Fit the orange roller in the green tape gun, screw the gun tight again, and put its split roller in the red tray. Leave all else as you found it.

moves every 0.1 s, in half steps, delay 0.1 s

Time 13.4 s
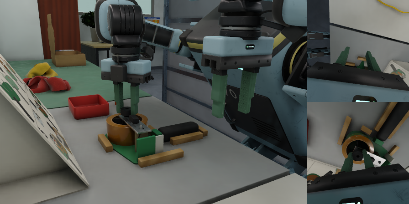C517 R484550400500600501598500482029e468498476 L535535357500600500411499454050e590495304

R501500498498384500500
R501500498498384500500
R502500500498384500500
R502500500498384500500
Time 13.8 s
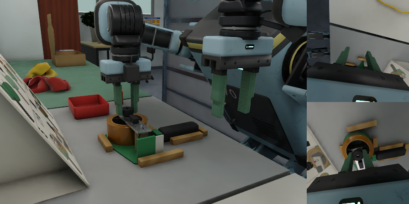C517 R484550400500600501577500564029e468502475 L535535357500600500411499454050e590495304

R502500500498384500500e498508500
R501500498498384500500
R502500500498382500500
R500500500498384500500
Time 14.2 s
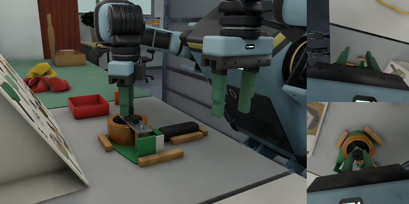C517 R484550400500600501511499599029e467503475 L535535357500600500411499454050e590495304

R500500500498384500500
R500500498498386500500
R500498500498384500500e499506502
R500498500498384500500
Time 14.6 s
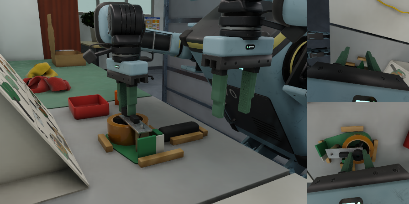C517 R484550400500600501424499564029e467507474 L535535357500600500411499454050e590495304

R500500500498392500500
R500500498498432500500
R500500500498476500500
hold
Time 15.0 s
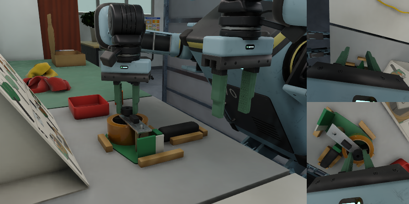C517 R484550400500600501400500507029e467508474 L535535357500600500411499454050e590495304

hold
R500500500498500500510
R500500500498500500509
hold
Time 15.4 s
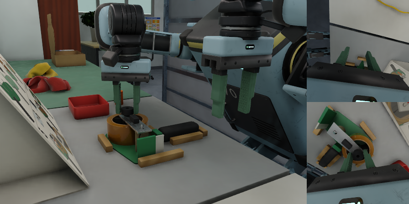C517 R484550400499600500400499507038e467508475 L535535357500600500411499454050e590495304

hold
R500494500500518498500
R500484500500552498500
R500482500500582500500e503480497
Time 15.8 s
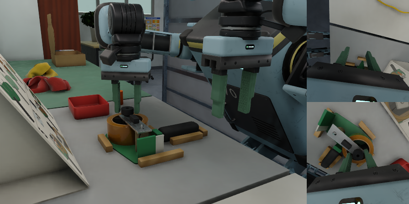C517 R484549400500600499403500524038e467507475 L535535357500600500411499454050e590495304

R500490500502602500500e504476499
R500500500501610498500
R500500500500614498500
R500502500500614500500
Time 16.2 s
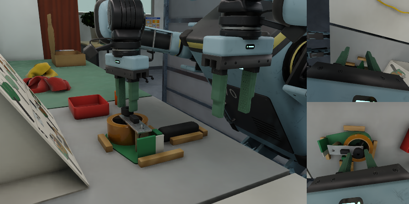C517 R484548400500600500451500587038e467504475 L535535357500600500411499454050e590495304

R500500500500612500500
R500500500500612500500
R500500500500614500500e503480505
R500500500500614498500
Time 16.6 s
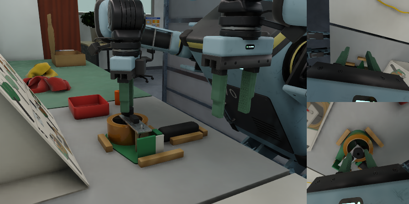C517 R484548400500600500533500594038e468501475 L535535357500600500411499454050e590495304

R500498500500614498500
R500500500500614500500
R500500500500614500500
R500500500500612500500e505476505
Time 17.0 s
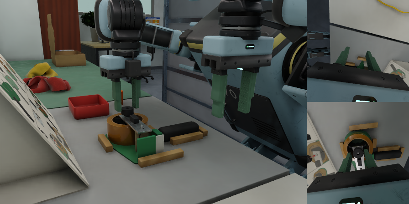C517 R484548400500600500593500536038e469498476 L535535357500600500411499454050e590495304

R500500500500612498500
R500500500500612500500
R500500500502612500500
R500500500500614500500
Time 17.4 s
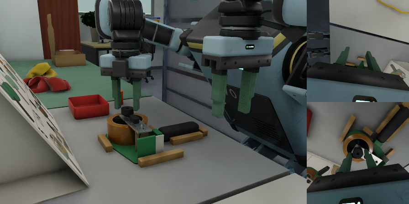C517 R484548400500600500589500454038e470493476 L535535357500600500411499454050e590495304

R500500500500612498500e507478503
R500500502500612498500
R500500500500614500500
R502500500502612500500
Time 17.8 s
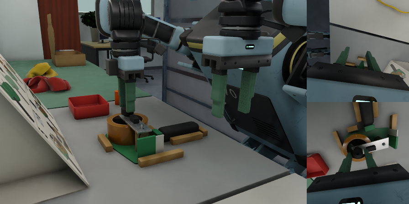C517 R484548400500600500533500406038e471490477 L535535357500600500411499454050e590495304

R500500500502614500500
R500506500500602500500e510476500
R500516500500578500500
R500518500500550500462
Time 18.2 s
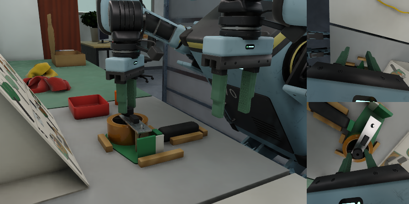C517 R484549400500600500452500412038e473484476 L535535357500600499411499454050e590495304

R500512500500522500500
R500502500
hold
R500500500500474500500
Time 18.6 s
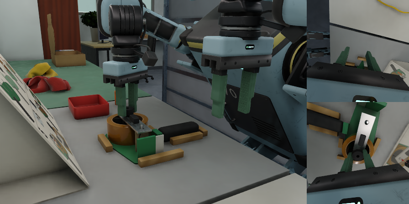C517 R484551400500600500444500417030e473484476 L535535357500600500411499454050e590495304

R500498500500428500500
R500498500500396500500
R500498500500386500500e492518502
R500496500498384500500
